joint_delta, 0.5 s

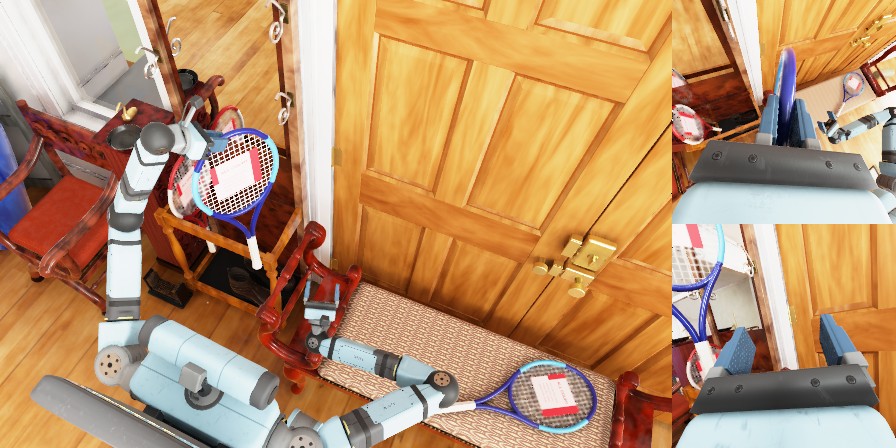R joints 87 43 -106 133 -49 -81 -70, 519 -119 1018, 81 28 52, 34 -94 -2, 80. L joints 118 26 -43 77 -103 101 23, 565 199 1480, 73 -41 -55, -49 -87 0, 17. Torso joints 118. Camera -158 -450 2440, 53 23 -82, 42 -91 2

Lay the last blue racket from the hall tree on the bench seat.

R496383498447393562596500 L528416528458559486470484
